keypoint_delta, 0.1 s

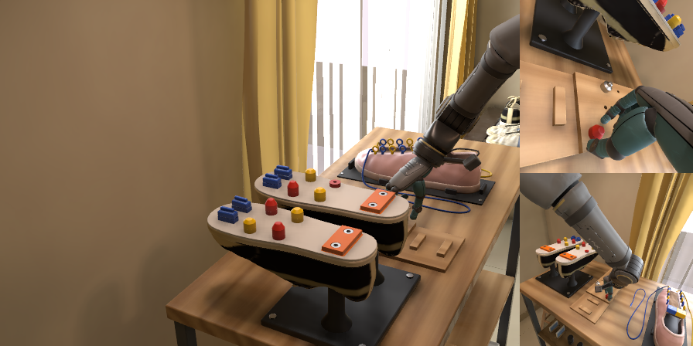R 243 576 1016, 0 100 0, -97 0 -23, 16, tips 12 19 105, 13 59 106, 6 36 62. Base. Camera 612, -2 42 91, 100 6 0

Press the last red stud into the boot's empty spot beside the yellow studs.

R500505500504499501495499498t500500500i500500500m500500500 B500500500
